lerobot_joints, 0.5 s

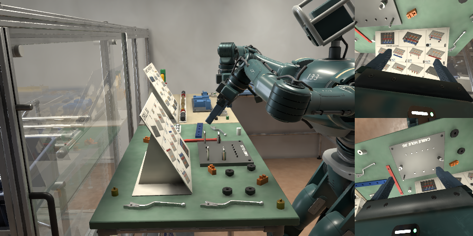R joints 115 51 -93 118 -68 97 -112, 372 -188 221, 0 0 -100, 0 100 0, 110. L joints 98 37 -78 123 73 -87 66, 448 67 225, 54 -19 -82, 34 94 0, 110. Torso joints 372. Base. Camera 545 1172 493, 3 -97 -24, -100 -2 -4
{"right_j1.pos": 115.3, "right_j2.pos": 50.6, "right_j3.pos": -93.4, "right_j4.pos": 117.5, "right_j5.pos": -68.2, "right_j6.pos": 96.8, "right_j7.pos": -112.2, "right_grip.pos": 100, "left_j1.pos": 97.6, "left_j2.pos": 37.2, "left_j3.pos": -77.6, "left_j4.pos": 123.1, "left_j5.pos": 72.6, "left_j6.pos": -86.7, "left_j7.pos": 65.8, "left_grip.pos": 100, "t1.pos": 371.5, "forward.pos": 0.0, "left.pos": 0.0, "turn_left.pos": 0.0}

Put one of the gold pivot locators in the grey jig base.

{"right_j1.pos": 115.3, "right_j2.pos": 50.6, "right_j3.pos": -93.4, "right_j4.pos": 117.6, "right_j5.pos": -68.2, "right_j6.pos": 96.8, "right_j7.pos": -112.2, "right_grip.pos": 100, "left_j1.pos": 97.6, "left_j2.pos": 37.2, "left_j3.pos": -77.6, "left_j4.pos": 123.1, "left_j5.pos": 72.6, "left_j6.pos": -86.8, "left_j7.pos": 65.9, "left_grip.pos": 100, "t1.pos": 371.5, "forward.pos": 52.2, "left.pos": 5.9, "turn_left.pos": -0.1}
